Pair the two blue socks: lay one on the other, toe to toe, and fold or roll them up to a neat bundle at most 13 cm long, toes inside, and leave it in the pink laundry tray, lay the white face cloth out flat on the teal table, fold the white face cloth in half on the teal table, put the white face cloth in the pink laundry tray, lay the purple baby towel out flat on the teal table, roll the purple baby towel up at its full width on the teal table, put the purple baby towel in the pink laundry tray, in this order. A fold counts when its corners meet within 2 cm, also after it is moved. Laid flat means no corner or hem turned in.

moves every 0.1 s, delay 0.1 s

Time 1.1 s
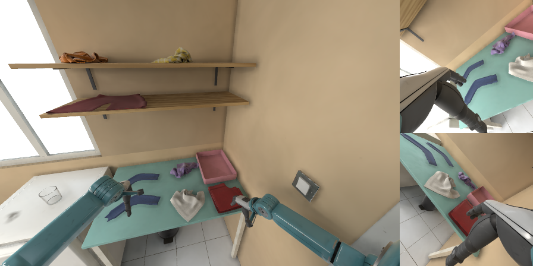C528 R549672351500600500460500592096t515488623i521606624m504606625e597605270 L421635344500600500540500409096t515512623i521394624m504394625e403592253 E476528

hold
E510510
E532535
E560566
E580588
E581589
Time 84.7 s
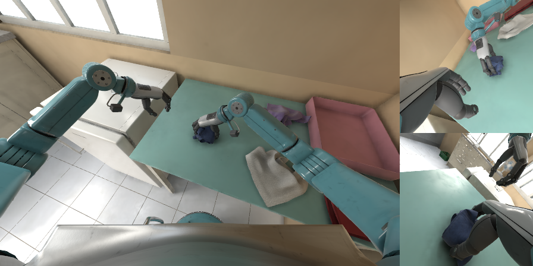C555 R505626335499600500404499529072t515503625i521588625m504592625e578590281 L458599346509599505413511451036t515479624i521428625m504428625e390573279 E500555

Rt500503500i500495500m500495500
Rt500504500i500495500m500495500
Ri500495500m500495500
Rt500504500i500495500m500495500
Rt500504500i500495500m500495501
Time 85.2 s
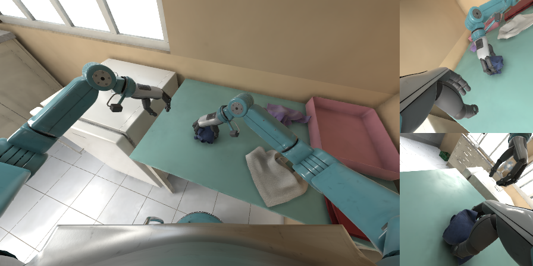C555 R505626335499600500404499528060t515507625i521580625m504585625e578590281 L458599346509599505413511451036t515479624i521428625m504428625e390573279 E500555

Rt500504500i500495500m500495501
Rt500504500i500495500m500495500
Rt500504500i500495500m500495500
Rt500504500i500495500m500495500
Rt500504500i500495500m500495500
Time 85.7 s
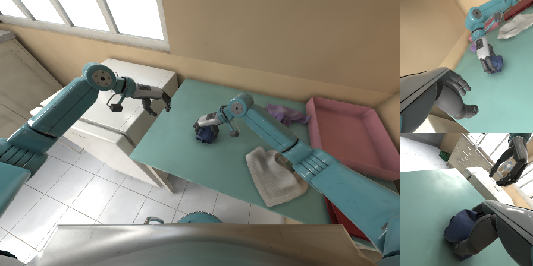C555 R505626335499600500404499528050t515512625i521574626m504579625e578590281 L458599346509599505413511451036t515479624i521428625m504428625e390573279 E500555

Rt500505500i500495500m500495500
Ri500494500m500495500
Rt500505500i500494500m500495500
Rt500505500i500494500m500495500
Rt500505500i500494500m500495500
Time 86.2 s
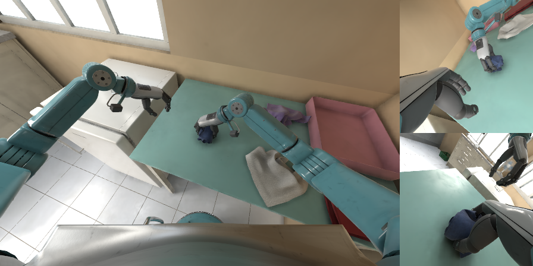C555 R505626335499600500404499529035t515518625i521566626m504571625e578590281 L458599346509599505413511451036t515479624i521428625m504428625e390573279 E500555

Rt500506500i500494500m500495500
R501501500t500506500i500494500m500495500
Rt500506499i500493499m500495500
Rt500507499i500493499m500495500
Rt500506500i500493500m500495500
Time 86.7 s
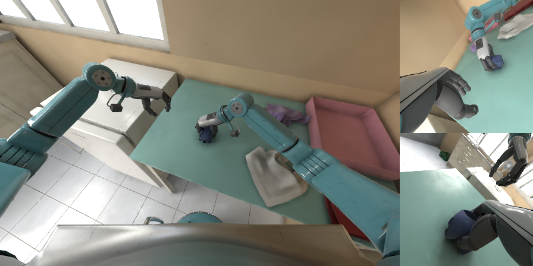C555 R505626335499600500404499529022t516524624i521559626m504564625e579590281 L458599346509599505413511451036t515479624i521428625m504428625e390573279 E500555

Rm500495500
Rt499506500i500493500m500495500
Rt499502500i500497499m500494500
Rt500502499m500494499
R500501499m500493499
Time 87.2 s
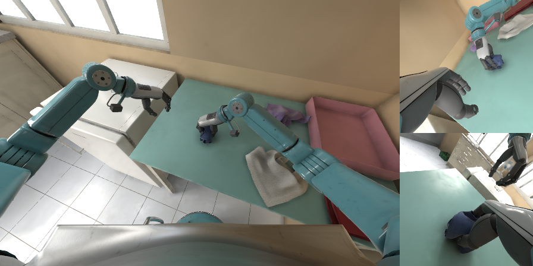C555 R505626335499600500404499529017t515525625i522556627m504559626e579590281 L458599346509599505413511451036t515479624i521428625m504428625e390573279 E500555

Rm500493499
hold
Rm500494499
Rm500493499
Rt499507499i499496499m501498499
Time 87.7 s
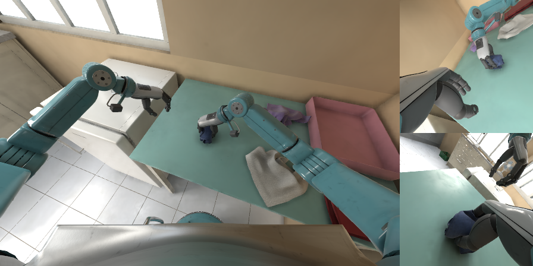C555 R505626335499600500404499529016t516523625i522555626m503553626e579590281 L458599346509599505413511451036t515479624i521428625m504428625e390573279 E500555

R501502500t500511498i499493498m501497498
Rt500516497i499491497m501496497
R500501500
hold
hold
hold
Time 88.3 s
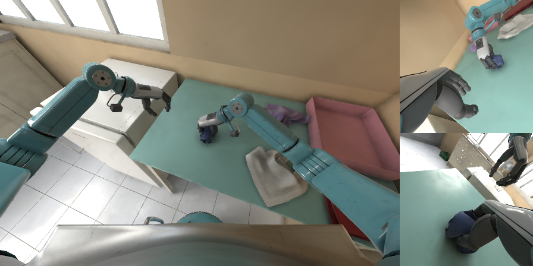C555 R505626335499600500404499529013t516526625i521554626m504553626e579590281 L458599346509599505413511451036t515479624i521428625m504428625e390573279 E500555

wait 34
R505479503
R511457505
R518452507501503501500
R524460507501507501500
R531469507501512502500
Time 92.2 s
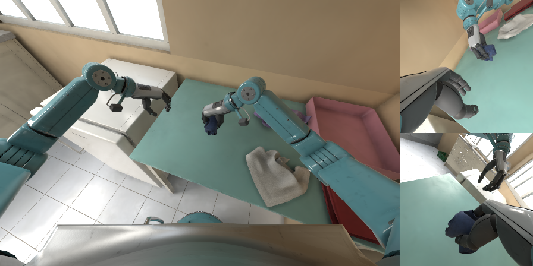C555 R512608337498600501406498533013t516526625i521554626m504553626e584584284 L458599346510599505413511451036t515479624i521428625m504428625e390573279 E500555

R535477508501516503500i499492497
R539482508501518503500
R541483509502519503500
R541484508502519502500
R541484508502519502500
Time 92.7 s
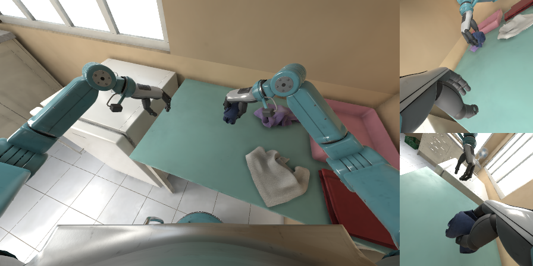C555 R533597341494600505422492562013t514526625i521554626m504554626e598581277 L458599346510599505413511451036t515479624i521428625m504428625e390573279 E500555

R541485508502519503500
R542486508502519503500
R544489508503518502500
R545491508503518502500
R547494508504519501500
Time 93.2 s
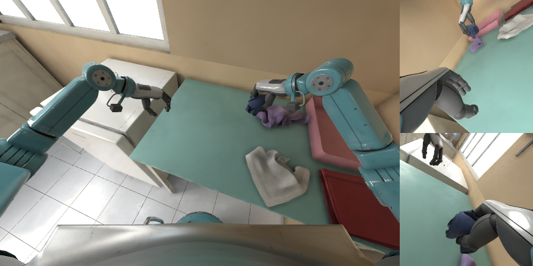C555 R556590346492599513448485584012t514526625i521554626m504554626e610578267 L458599346510599505413511451036t515479624i521428625m504428625e390573279 E500555

R549496508504519501500
R550499508504519501500
R551500508504519500500
R551501507505518500500
R551500507505518501500
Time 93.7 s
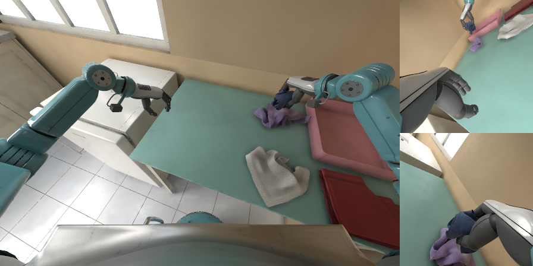C555 R583589350496597522480477595012t513526625i521553626m504554626e618575255 L458599346510599505413511451036t515479624i521428625m504428625e390573279 E500555

R551500507504519501500
R551501508504519500500
R551502507504519500500
R551503506504518500500
R551505505504517499500
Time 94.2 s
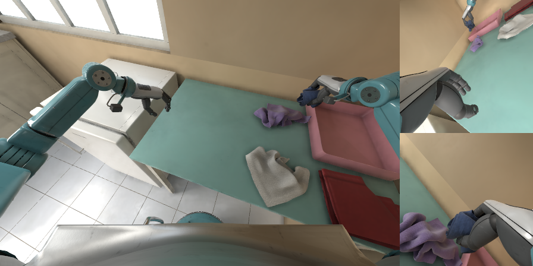C555 R611590354504595530513470594012t513526625i521553626m504554626e621574249 L458599346510599505413511451036t515479624i521428625m504428625e390573279 E500555

R552507504503517499500
R553509503503516499500
R553510502503516499500
R552511502502516498500
R550512502502516498500
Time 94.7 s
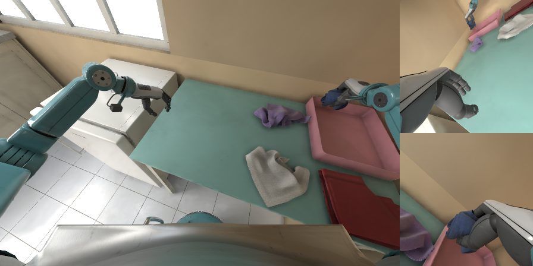C555 R640595356515594532540465585012t513526625i521553626m504554626e620575249 L458599346509599505413511451036t515479624i521428625m504428625e390573279 E500555

R543519504502513499500
R534528505502509499500
R521535506501505499500
R511538507
R507536509
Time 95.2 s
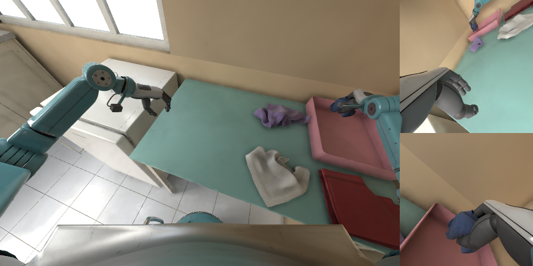C555 R657610358520593531551463577012t512526625i521553626m504554626e615580254 L458599346509599505413511451036t515479624i521428625m504428625e390573279 E500555

R507532511
R509526514
R509520515
R505510510
R501503504
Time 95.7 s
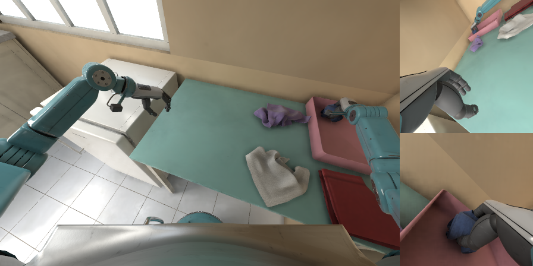C555 R661623364520593531551463577012t512526625i521553626m504554626e610580264 L458599346509599505413511451036t515479624i521428625m504428625e390573279 E500555

hold
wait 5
Rt503511498i500495498m500496498
Rt503499500i501510501m500511501
Rt503483501i500526502m500529501
Rt502475500i500536500m500532500
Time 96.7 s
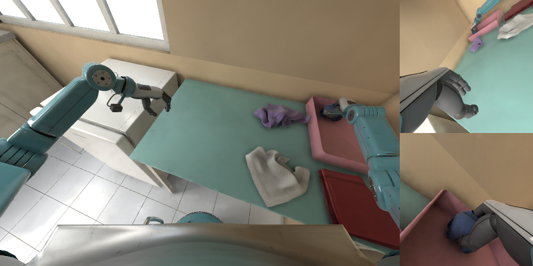C555 R661623365520593531551463577018t514525625i521558626m504560627e610580265 L458599346509599505413511451036t515479624i521428625m504428625e390573279 E500555

Rt501475499i499530498m500525498
Rt501477498m500515498
Rt501481497i500506499
Rt500483497
Rt500485497
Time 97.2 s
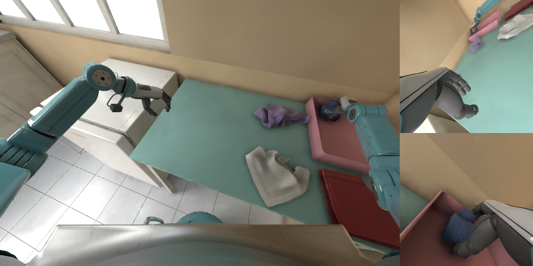C555 R661621365520593532551462577074t516503624i521592625m504592625e610579265 L458599346509599505413511451036t515479624i521428625m504428625e390573279 E500555

hold
R500507499498500500500t500490498
R501507499496500502500t500492499
R501507499494501503500t500494499
R501506500494501504500t499496499
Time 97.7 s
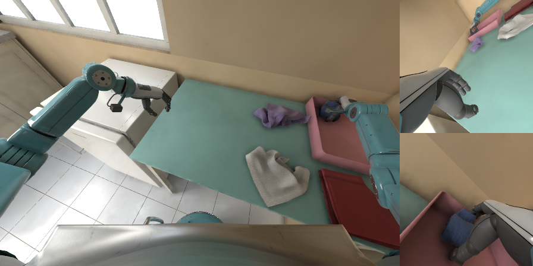C555 R661621365518594528552466578081t516496623i521592626m504592625e610577267 L458599346509599505413511451036t515479624i521428625m504428625e390573279 E500555

R500505500494500504500
R500503500494500504500t499499500
R500502500494500503500t499501500
R501500501494500503500t500503501
R501499501495500503500t500506501
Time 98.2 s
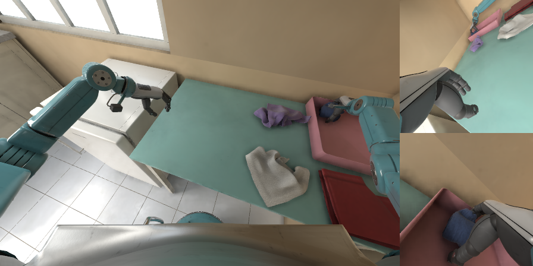C555 R661623365512598517555480581082t515495623i521592626m504592625e609572274 L458599346509599505413511451036t515479624i521428625m504428625e390573279 E500555

R500499501497500502500
Rt500504501
hold
hold
hold
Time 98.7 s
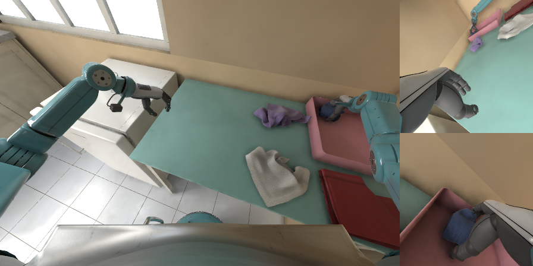C555 R661622365509599513555484582076t515501624i521592626m504592625e608570276 L458599346509599505413511451036t515479624i521428625m504428625e390573279 E500555

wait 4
R500495499
R499484499501499500500
R499473498501499499500
R499466497502498499500
R498464498502498499500
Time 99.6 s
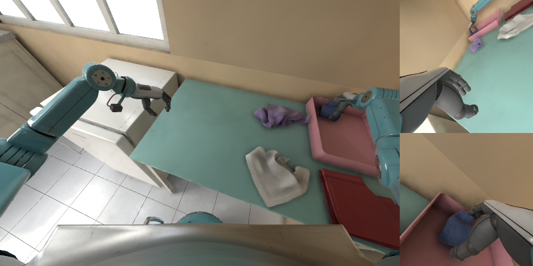C555 R660612364510598515554482582076t515501624i521592626m504592625e612570271 L458599346509599505413511451036t515479624i521428625m504428625e390573279 E500555

R498464498502498499500
R498470498
R499484499
hold
R500501500500500500500
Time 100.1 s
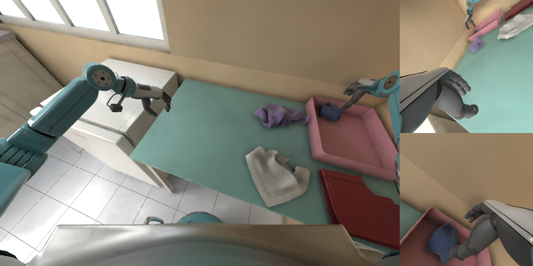C555 R660600364511598517552480583076t515501624i521592626m504592625e615568269 L458599346509599505413511451036t515479624i521428625m504428625e390573279 E500555

hold
hold
R482495492501494500500t500504500i500496500m500496500
R462490483500487500500t500510500i500491500m500490500 Lt500495500i500503500m500501500
R454488478500484500500t500512500i500489500m500488500e517506462 Lt500498500i500502500
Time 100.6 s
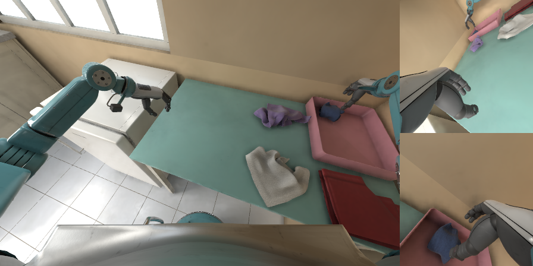C555 R654599361510598518547479586073t515503624i521590626m504591625e617571262 L458599346509599505413511451036t515479624i521428625m504428625e390573279 E500555

R454489479500484500500t500511500i500489500m500488500e515500466 Lt500496500i500503500
R453490480500484500500t500510500i500489500m500488500 Lt500491499i500506499m500504500
R453489480500484501500t500510500i500489500m500493500 Lt500501500i500499500m500501500
R454489479499484501500t500509500i500494500m500495500 Lt500502500
R454489480499484501500t500503500i500496500m500496500
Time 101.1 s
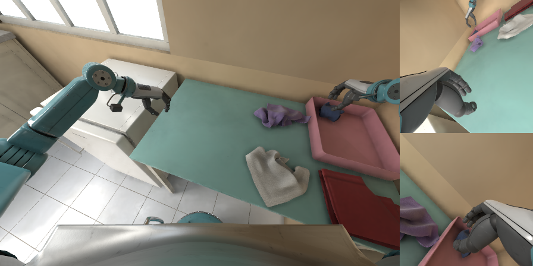C555 R629593351505598521520478596039t515519625i521573626m504574625e624570246 L458599346509599505413511451027t515473624i521432625m504430625e390573279 E500555

R453491481500484501500t500499500m500499500
R453493483500484500500t500503499i500496499m500498499 L502500498500499500500
R457496486499483500500t500502500i500499500m500499500 L514501490499493500500
R462499490498482500500t500503500i500498500m500498500 L527502481499488501500
R465502493498482500500t500506499i500496499m500497499 L534502477500485501500
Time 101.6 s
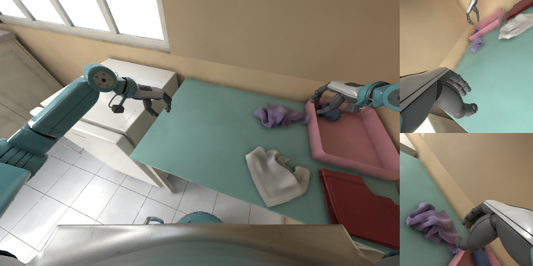C555 R603589341499598520487480597032t515523624i521570625m504570625e626569242 L464600342508600505418510443031t515476624i521430625m504430625e391574278 E500555

R465504494498482500500t499500500i500501500m500500501 L535501476500485500500
R464504494498482499500t500499500m500501500 L534501476499485500500
R464505495498482499500 L534502476499484500500
R465505495498482500500 L534501477499484500500
R465505495498482500500 L534501477499484500500
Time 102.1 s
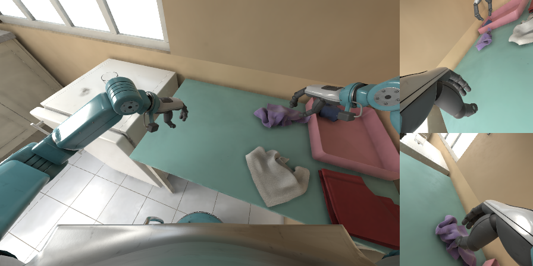C555 R586592338495599516459484589031t515524624i521570625m504570625e624570247 L480600330506600507435509424031t515476624i521430625m504430625e401582281 E500555

R464505495498482499500 L533502477499484501500
R464505496498482499500 L533502477499485501500
R464505495498482499500 L534501477500485500500
R464505495498483499500 L534501477500485500500e547509508
R464505495498483500500 L534501477499485501500e546500511
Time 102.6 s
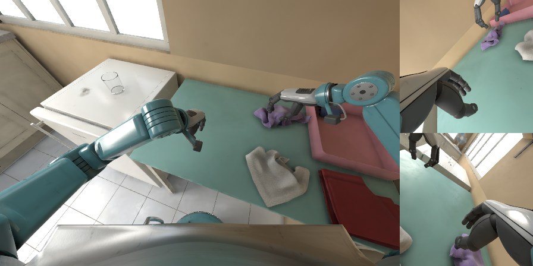C555 R564594335493599510429488569032t515524624i521570625m504570625e618575257 L500601316503600507463508408031t515476624i521430625m504430625e424589285 E500555

R467505496498484500500 L531501479499486501500e543496510
R479502497499489500500 L519500487500491500500e527497504
L507500495
R499500500
hold
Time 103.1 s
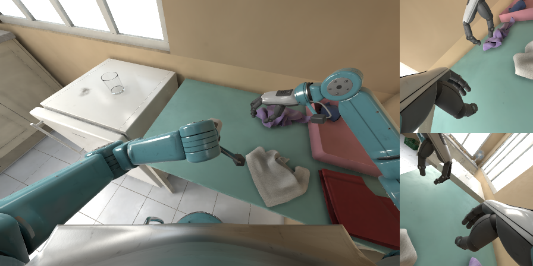C555 R555596334492599507418490557032t515524624i521570625m504570625e614577262 L509601310502600507476507403031t515476624i521430625m504430625e436588287 E500555

hold
hold
B498501496
B494503483
B489505466
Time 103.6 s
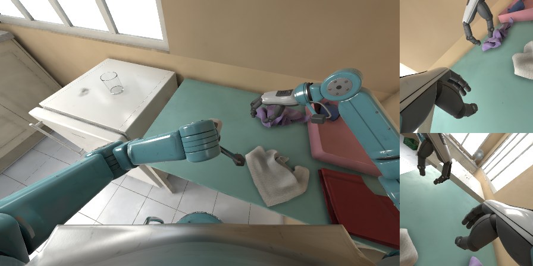C555 R555596334492599506419489557032t515524624i521570625m504570625e614577262 L509601310502600507475507403031t515476624i521430625m504430625e436588287 E500555

B485508451
L500500499 B482510441
B481511437
B481510439
B483509447
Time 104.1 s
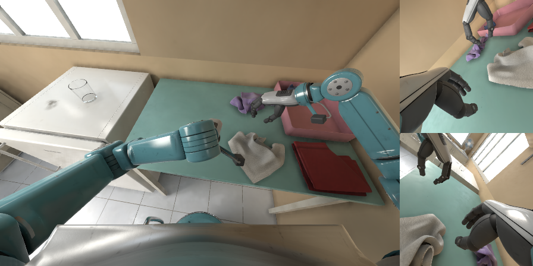C555 R555596334492599507419489557032t515524624i521570625m504570625e614577262 L508601310502600507475507403031t515476624i521430625m504430625e436588287 E500555

B487507460
B493504477
hold
hold
hold
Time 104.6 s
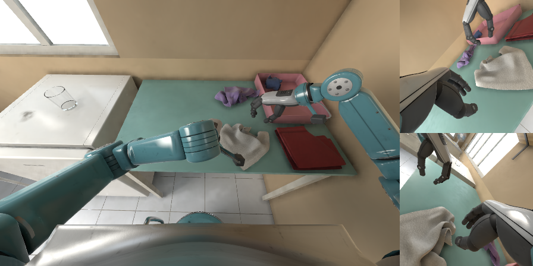C555 R555596334492599507419489557032t515524624i521570625m504570625e614577262 L508601310502600507475507403031t515476624i521430625m504430625e436588287 E500555

hold
hold
hold
R511506495499507499500t500498500i500502500m500502500 L520507494t500503500i500498500m500498500
R521512490498515499500 L539513488e534501497
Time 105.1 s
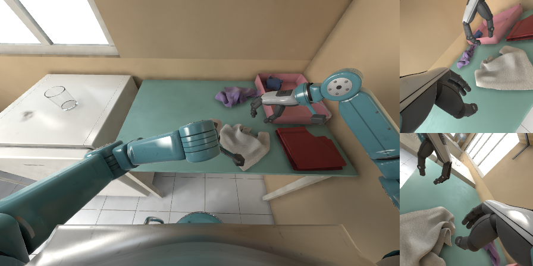C555 R557597333492600506421490560032t515523624i521571625m504571625e615577260 L512603309502600507475507403032t515477624i521429625m504429625e439588287 E500555

R527515487498518498500t500498500 L549515484e538492503
R526515488498518498500 L548516486e536482509
R521512491498515499500 L544519488499499500500e535478509
R516509493499512499500 L541522489498498500500e534480505
R509505495499507499500 L533527492496497500500e529491496
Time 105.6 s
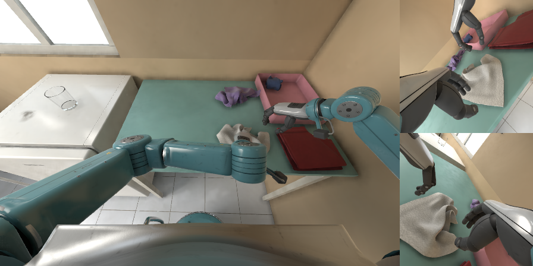C555 R569603327496600505442494581035t515522624i521572625m504572625e622574247 L536612302501600506477506403036t515479624i521428625m504428625e459580289 E500555

R503502498 L524530496496496500500e522502489
L513528498
L505522499499500500500e502512490
L501513500
hold
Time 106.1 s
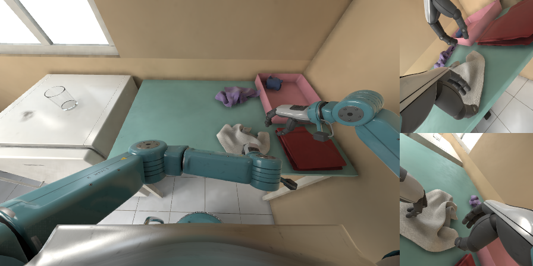C555 R569604327497600504443495582036t515522624i521572625m504572625e622573246 L543625301500600502480502402036t515479624i521428625m504428625e465583284 E500555

hold
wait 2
L499501500
L499502500
L500503500t500495500i500505500m500504500
L500504501
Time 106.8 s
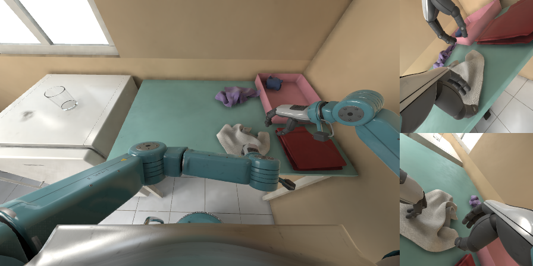C555 R569604327497600504443495582036t515522624i521572625m504572625e622573246 L543625301500600502480502402035t515479624i521428625m504428625e464584284 E500555

Lm500504500
L500503501t500496500i500505500m500504500
L500503502i500505500m500504500
Lt500497500i500505500m500504500
L500503501t500496500i500505500m500504500
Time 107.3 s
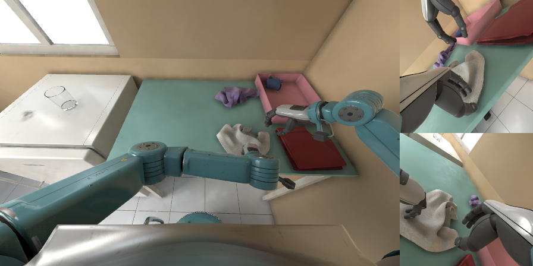C555 R569604327497600504443495582036t515522624i521572625m504572625e622573246 L543625302500600502480502402023t515474624i521435625m504435625e465583284 E500555

L500503501i500505500m500504501
L500503501t500496500i500505500m500504501
L499503501t500496500i500505500m500504500
L499504501t500496500i500506500m500505500
Lt500496500i500506500m500505500
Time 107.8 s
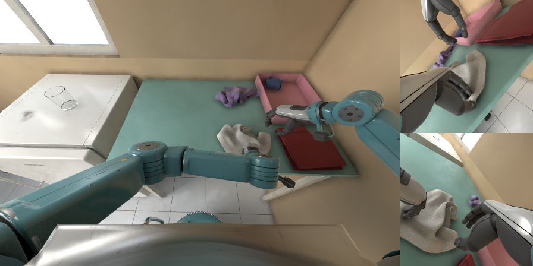C555 R569604327497600504443495582036t515522624i521572625m504572625e622573246 L543625302501600502480502402012t515468624i521442626m504441625e465583285 E500555

L499503500t500496500i500506499m500504500
Lt500496500i500506499m500505500
Lt500495500i500506499m500505500
Lt500495500
Lt500496500i499505499m500505500
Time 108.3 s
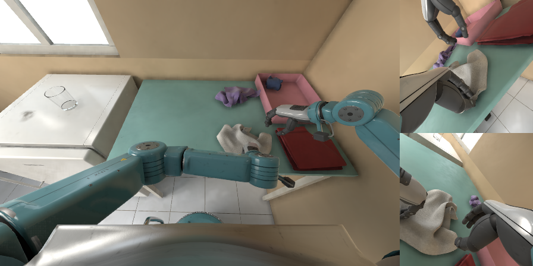C555 R569604327497600504443495582036t515522624i521572625m504572625e622573246 L543625303501600502480502402003t515466625i522448626m504447626e465583285 E500555

Lt500498500i499501500m500506500
Lt500495499i499502499m501502499
Lt501486496i499508497m501504498
Lt502479493i499513495m501506496
Lt502475491i498516494m501508496
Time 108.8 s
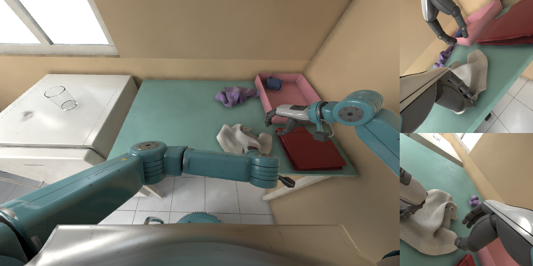C555 R569604327497600504443495582036t515522624i521572625m504572625e622573246 L543625303500600502480502402002t515465625i521448626m504449626e465583285 E500555

L500504500
hold
L497503500t504475491
L488497503
L477492506
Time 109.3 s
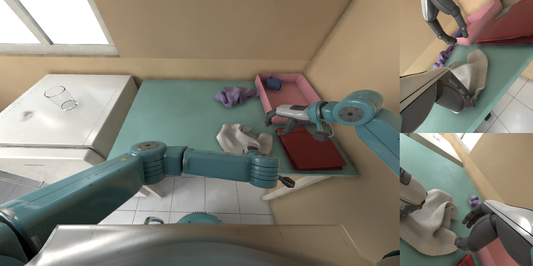C555 R569604327497600504443495582036t515522624i521572625m504572625e622573246 L541625303500600502480502402001t513466625i517449625m505449626e463583285 E500555

L469493509
L465497511
L464500511e464500509
L467500510
L479500506
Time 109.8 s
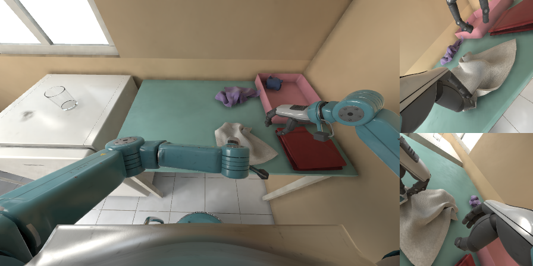C555 R569604327497600504443495582036t515522624i521572625m504572625e622573246 L524623308500600502480502402001t513466625i517449625m505449626e445584290 E500555

hold
L500500500
hold
hold
hold
R499512484500507500500t500501500i500499500m500499500
